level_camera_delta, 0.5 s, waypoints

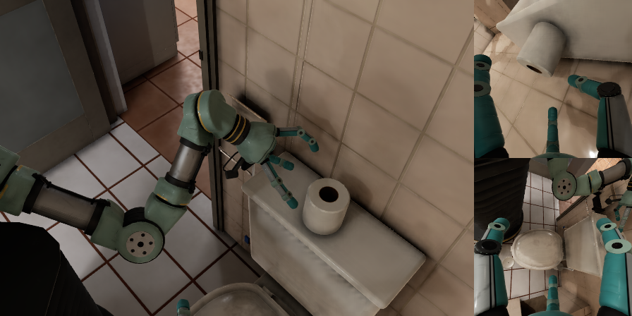R -95 682 174, -19 68 71, 95 -7 31, 142, tips 0 -82 147, 71 41 147, -71 41 147. L 133 747 585, 81 58 -10, -44 70 56, 108, tips 0 35 146, 87 -50 137, -43 -26 146. Camera 1207, 0 78 63, 100 0 0

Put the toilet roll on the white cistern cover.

R500500500500500500500 L477453503500500500501i500500500m500500500
